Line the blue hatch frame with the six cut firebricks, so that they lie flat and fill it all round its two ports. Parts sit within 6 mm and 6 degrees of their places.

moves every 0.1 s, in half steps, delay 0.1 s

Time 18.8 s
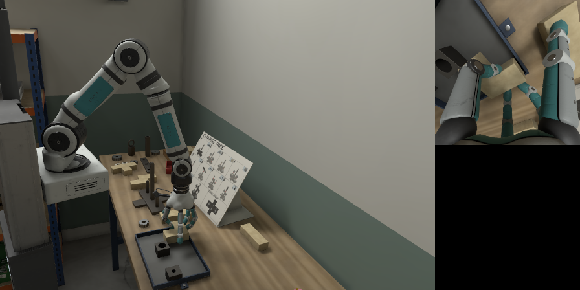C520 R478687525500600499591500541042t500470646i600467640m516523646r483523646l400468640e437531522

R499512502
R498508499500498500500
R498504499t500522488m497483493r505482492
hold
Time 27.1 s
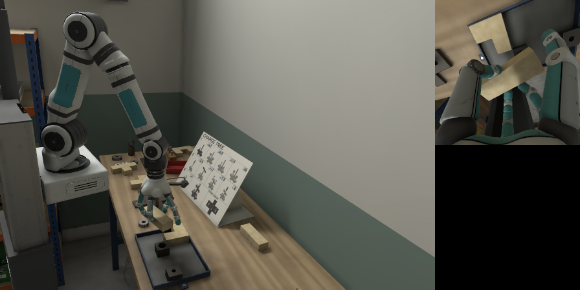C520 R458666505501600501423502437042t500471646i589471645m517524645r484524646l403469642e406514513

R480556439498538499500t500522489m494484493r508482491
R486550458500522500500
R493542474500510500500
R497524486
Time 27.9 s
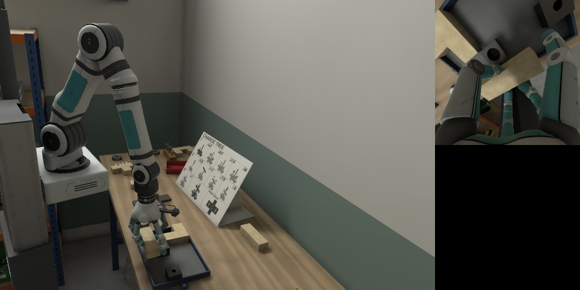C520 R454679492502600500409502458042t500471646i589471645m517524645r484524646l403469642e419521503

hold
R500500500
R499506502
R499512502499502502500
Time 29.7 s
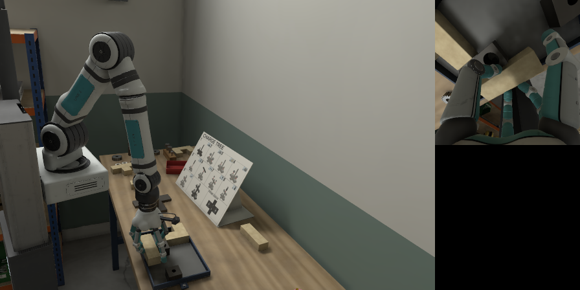C520 R455687493502600500409501458044t500469647i589471645m517524646r484524646l403469642e428526501

Rm501501500r499501500
Rt500500499l501500500
Rt500499500i502499499m501501500r499501500l500499500
Rt500496500i512496493m503504500r497503500l492497494
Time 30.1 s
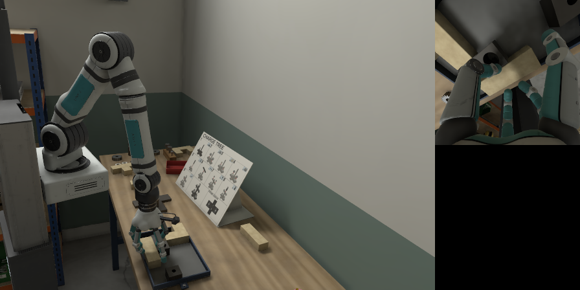C520 R455687492502600500409501458046t500468646i589471644m518525646r483526646l403469642e428526501

Rt500496500i515495492r496503500l489496492
Rt500497500i517494489m502503501l493498495
Ri512496492r498502501l490497491
R501486509t500497500i508497493m502503501r498503501
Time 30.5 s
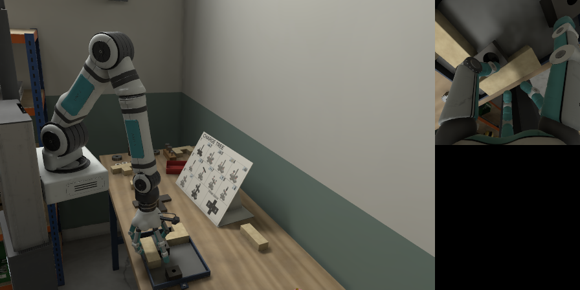C520 R454687492502600500409501458055t500464646i608465634m521529647r479528646l394465635e428526501

R503462525500498500500t500493500i505499496m504505500r496506500l494498494
R506442547500486500500t500490500m506508500r494508500
R510434570500468500500t500489500m507509500r493509500
R515434585499452502500t500489500m507509500r493509500
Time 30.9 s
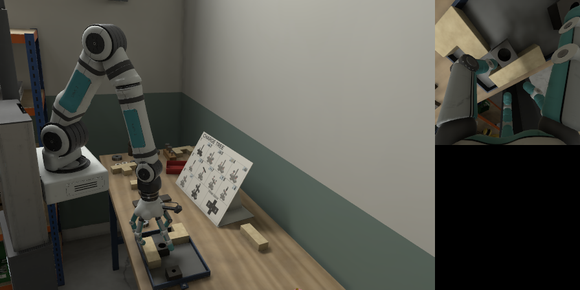C520 R456676502502600500414501448074t500454647i613464629m526536647r474536647l388463629e418519509

R518438594501442503500t500489500m507509500r493509500
R519442597502438501500t500489500m507509500r493510500
R518448594501436496500t500489500m507510500r493510500
R515454591501436492500t500490500m507509500r494509500
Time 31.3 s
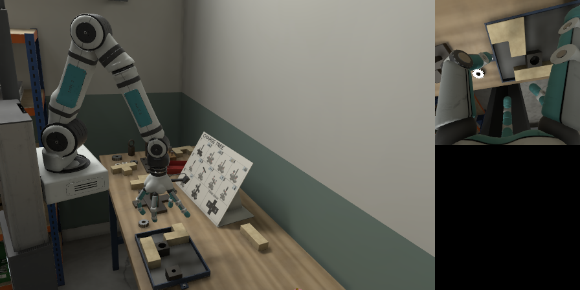C520 R459665520501600499440500420098t500442647i613464629m533546647r466546647l388463629e408515517

R514458587502436488500r496506500
R514462582503438486500
R513468580502438484500
R513472578502438484500
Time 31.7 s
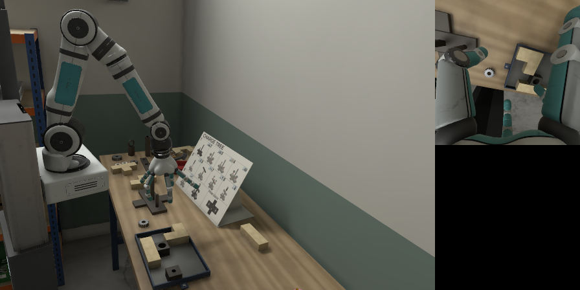C520 R463656540512599503489504401115t500434647i613464629m539553647r462553647l388463629e397512521

R514476576501438481500
R512478575501438481500
R510480574501440481500
R509484574500440483500
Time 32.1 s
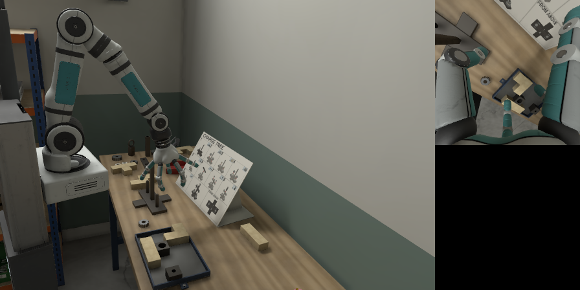C520 R466651557523597510534502406116t500434647i613464629m539553647r461553647l388463629e393512523

R507488573497440484500
R502490574494440487500
R500490575492438488500
R493494574491438490500
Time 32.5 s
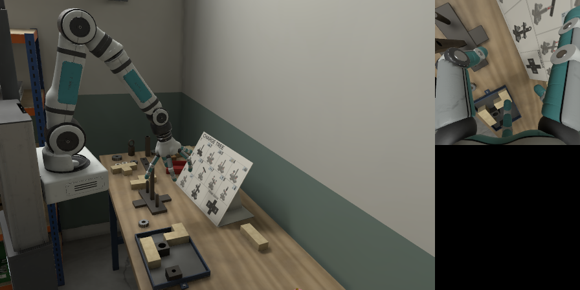C520 R467649574526595516572492431116t500434647i613464629m539553647r461553647l388463629e395512526

R487496574490440492500
R481496572490440492500
R476498568491438490500
R471498566493438491500
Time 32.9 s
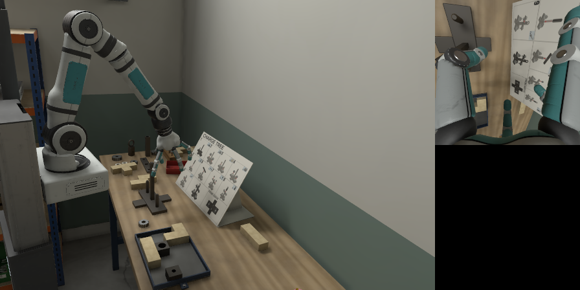C520 R463648590524595520594482471116t500434647i613464629m539553647r461553647l388463629e397514531

R463498563493440491500
R460498562491440490500
R455500558492438488500
R449502556492438488500
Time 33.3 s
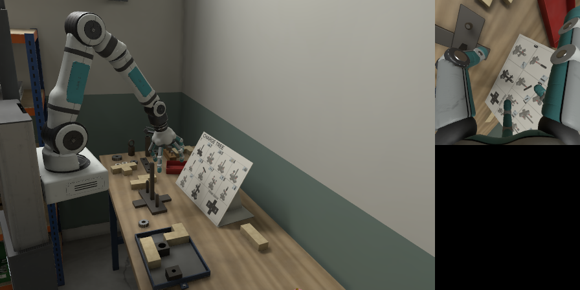C520 R455649604522595524595474517116t500434647i613464629m539553647r461553647l388463629e397514536

R447504555493438489500
R444506552493440489500
R443508549493440489500
R440510550493438489500
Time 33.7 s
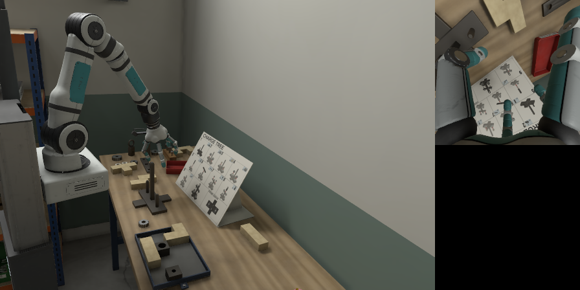C520 R444650614519594527579469554116t500434647i613464629m539553647r461553647l388463629e396515539

R439512550493438489500
R437514549494440487500
R434516550496440488500
R432518551496438488500
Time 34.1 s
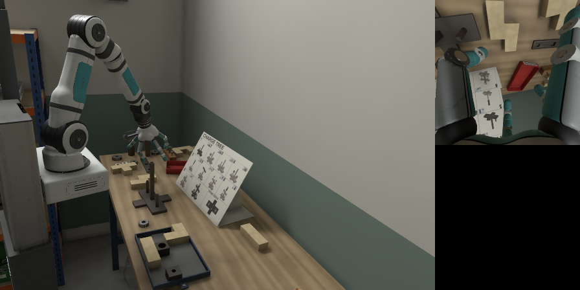C520 R431653626515594529543467584116t500434647i613464629m539553647r461553647l388463629e394517545

R432522551496438488500
R429524552497440486500
R426526555499440487500
R422530554495440490500
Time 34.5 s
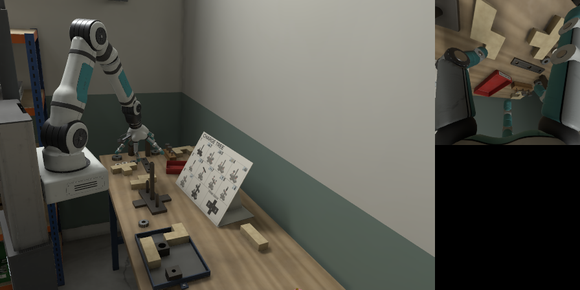C520 R416658638510594532498468595116t500434647i613464629m539553647r461553647l388463629e392520554

R421532556492442493500
R425530553489448494500
R432528549487456495500
R441526542489464496500
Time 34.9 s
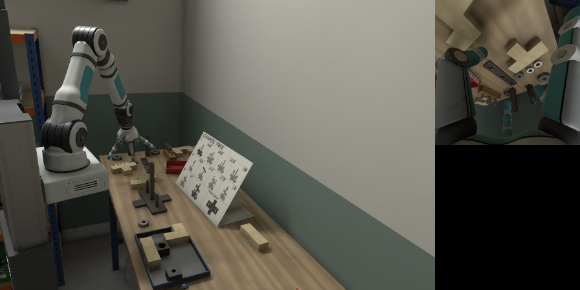C520 R398666651503596527455478587116t500434647i613464629m539553647r461553647l388463629e387528569

R448524536493472495500
R463516525497480497500
hold
R498498499
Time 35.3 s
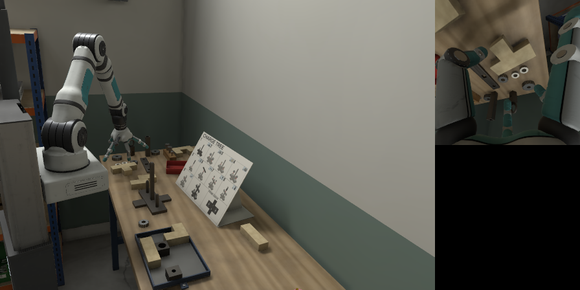C520 R390670657502597523442482579116t500434647i613464629m539553647r461553647l388463629e384532574

hold
R499498497500500500500
R499498497
hold
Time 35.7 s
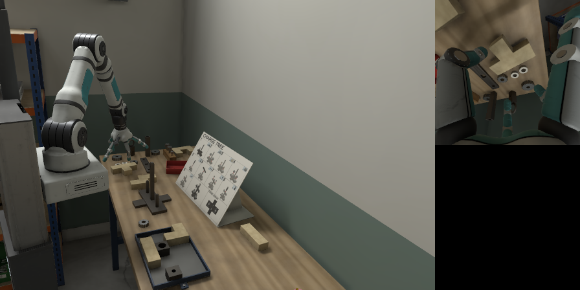C520 R390670657502597523442482579116t500434647i613464629m539553647r461553647l388463629e384533575

hold
hold
R501496496
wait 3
R502534501485502501500
R503568503470502501500
